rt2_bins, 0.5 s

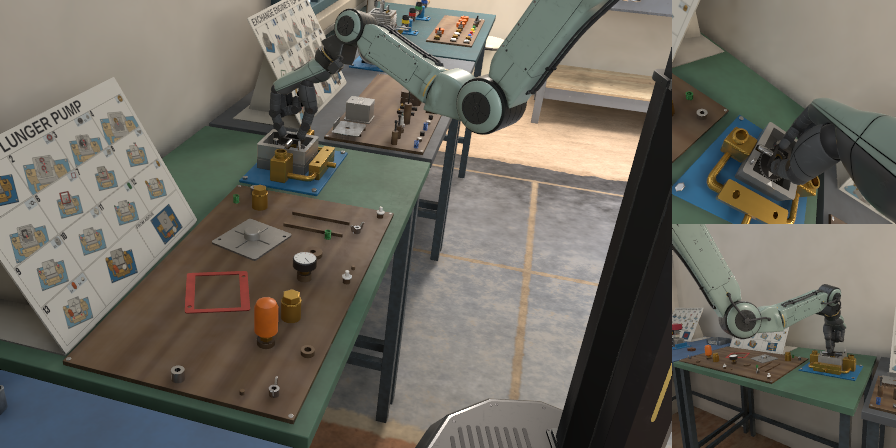R 580 -361 892, 0 3 -100, 96 -27 -1, 11, tips 19 35 149, 21 78 150, 8 53 76, -13 51 68. Base. Camera 496 1088 1458, -2 -88 -48, -100 -1 6

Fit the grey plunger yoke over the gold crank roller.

0 128 128 122 128 128 128 255 128 128 128 128 128 128 128 128 128 128 128 128 128 128 128
